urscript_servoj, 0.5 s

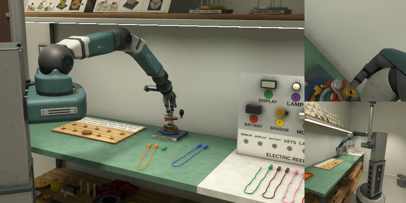R joints -40 75 55 12 -8, 630 492 945, 8 -4 -100, 69 72 2, 8, tips 13 30 124, 16 61 124, 6 44 67. Torso joints 810. Base. Camera 19 -1325 1462, 26 94 -23, 96 -27 0
servoj([-0.6981, 1.3037, 0.9538, 0.2114, -0.1392])
rq_move(235)
set_thumb([0.013, 0.030, 0.124])
set_index([0.016, 0.061, 0.124])
set_middle([0.006, 0.044, 0.067])
set_torso([0.810])
set_base([0.000, 0.000, 0.0000])

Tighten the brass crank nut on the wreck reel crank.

servoj([-0.6763, 1.2817, 1.0287, 0.1375, 0.3289])
rq_move(255)
set_thumb([0.018, 0.046, 0.120])
set_index([0.018, 0.048, 0.121])
set_middle([0.007, 0.045, 0.063])
